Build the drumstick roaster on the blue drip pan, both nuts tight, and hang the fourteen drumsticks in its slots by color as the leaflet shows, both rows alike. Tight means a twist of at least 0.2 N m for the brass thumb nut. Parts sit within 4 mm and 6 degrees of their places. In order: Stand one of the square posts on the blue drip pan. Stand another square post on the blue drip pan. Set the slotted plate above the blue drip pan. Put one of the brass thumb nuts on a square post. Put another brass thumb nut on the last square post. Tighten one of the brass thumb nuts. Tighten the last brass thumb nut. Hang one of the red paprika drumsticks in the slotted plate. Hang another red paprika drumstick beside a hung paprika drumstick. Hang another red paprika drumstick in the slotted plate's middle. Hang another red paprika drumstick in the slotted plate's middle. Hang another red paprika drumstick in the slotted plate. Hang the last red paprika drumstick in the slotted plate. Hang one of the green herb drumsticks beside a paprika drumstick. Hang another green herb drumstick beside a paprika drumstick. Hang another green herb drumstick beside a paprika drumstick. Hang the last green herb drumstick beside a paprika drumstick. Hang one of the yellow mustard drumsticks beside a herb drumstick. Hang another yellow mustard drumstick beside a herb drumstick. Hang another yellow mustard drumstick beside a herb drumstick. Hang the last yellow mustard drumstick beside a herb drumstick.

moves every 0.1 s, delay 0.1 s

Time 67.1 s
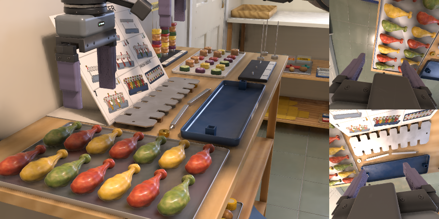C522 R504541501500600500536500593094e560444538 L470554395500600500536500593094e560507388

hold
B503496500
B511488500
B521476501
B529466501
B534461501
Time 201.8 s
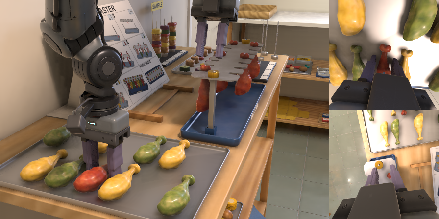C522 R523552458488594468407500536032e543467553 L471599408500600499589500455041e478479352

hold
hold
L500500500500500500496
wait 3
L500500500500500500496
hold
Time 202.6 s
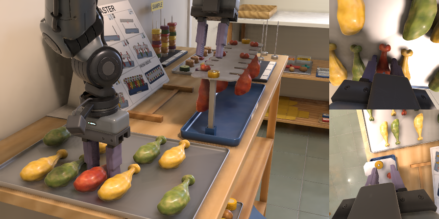C522 R523552458488594468407500536032e543467553 L471599408500600499589500455034e478479352

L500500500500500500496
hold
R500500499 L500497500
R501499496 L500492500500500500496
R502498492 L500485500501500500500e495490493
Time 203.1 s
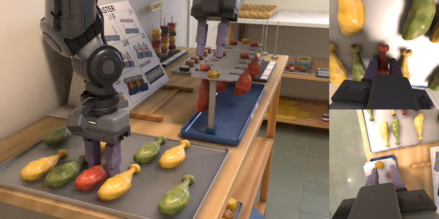C522 R524552457488594468407500536032e543468552 L471596408500600500589500455032e478478351

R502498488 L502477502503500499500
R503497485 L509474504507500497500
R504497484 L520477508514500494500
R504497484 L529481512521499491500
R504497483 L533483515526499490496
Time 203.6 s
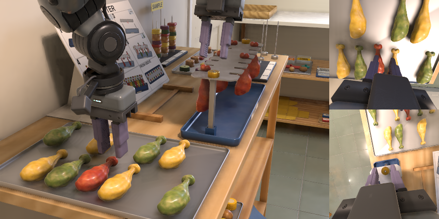C522 R526551448488594468407500536032e539470546 L481584413510596525590502456028e479470339

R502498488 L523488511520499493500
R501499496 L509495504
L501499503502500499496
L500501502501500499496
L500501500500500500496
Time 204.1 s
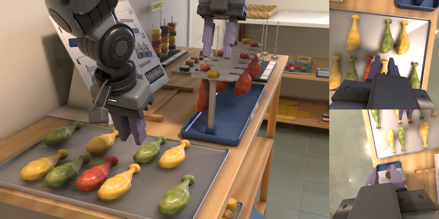C522 R526550446488594468407500536032e537471543 L485582415514592537590503457020e483468333

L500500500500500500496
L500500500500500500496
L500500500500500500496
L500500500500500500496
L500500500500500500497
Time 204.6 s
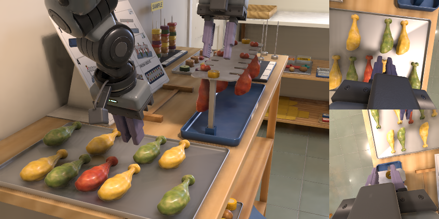C522 R526550446488594468407500536032e537471543 L485582415514592537590503457010e483468333

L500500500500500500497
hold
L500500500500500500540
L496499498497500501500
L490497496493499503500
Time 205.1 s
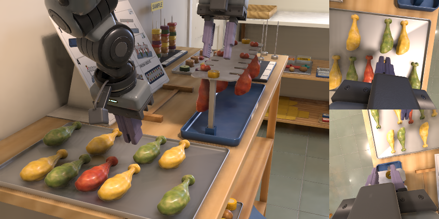C522 R526550446488594468407500536032e537471543 L484581414513593534590503457011e482468333

L481495493486498505500
L473493489479497506500
L471497489479497507500
L477505490483498507500
L487511493489499504500
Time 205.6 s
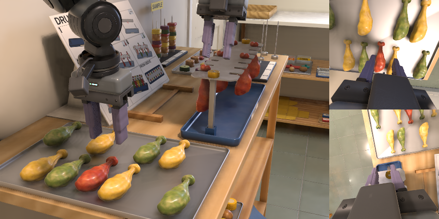C522 R526550446488594468407500536032e537471543 L472581409501600505592501461044e476470343

L494513497495499502500
L499509499
L501504499499500500500
hold
hold
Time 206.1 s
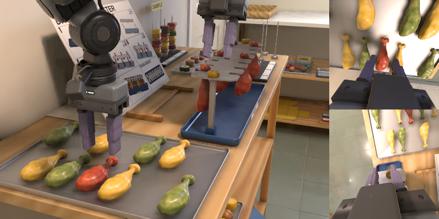C522 R526550446488594468407500536032e537471543 L470584408500600500592500462044e476473346

L500500500500500500496
L500503500
L500506501
L500511502
L500516502
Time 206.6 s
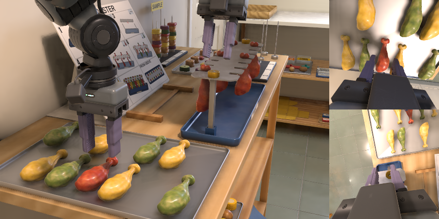C522 R526550446488594468407500536032e537471543 L470588409500600500592500462040e476474347

L500518501500501500500
L500518501
L500517501
L501515501
L500511500
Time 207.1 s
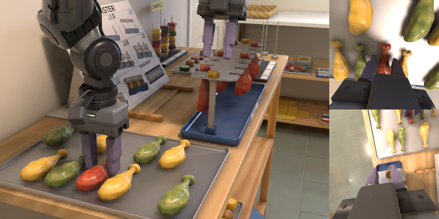C522 R526550446488594468407500536032e537471543 L470598409500600500592500461040e478479352

L500507500
hold
L500501500
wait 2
L500500500500500500496
hold
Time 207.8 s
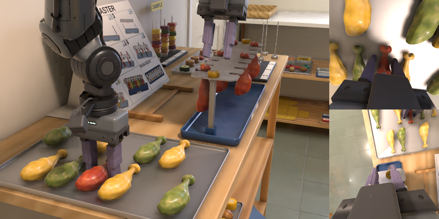C522 R526550446488594468407500536032e537471543 L470599409500600500592500461040e478480352

L500500500500500500496
hold
L500500500500500500496
hold
L500500500500500500496
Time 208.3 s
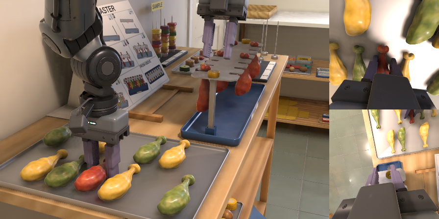C522 R526550446488594468407500536032e537471543 L470599409500600500592500461032e478480352

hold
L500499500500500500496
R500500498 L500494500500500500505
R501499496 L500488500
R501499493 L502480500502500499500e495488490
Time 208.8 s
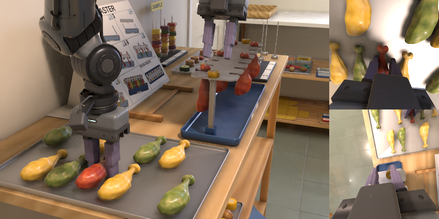C522 R526550446488594468407500536032e536472542 L470596409500600500592500461030e478479351

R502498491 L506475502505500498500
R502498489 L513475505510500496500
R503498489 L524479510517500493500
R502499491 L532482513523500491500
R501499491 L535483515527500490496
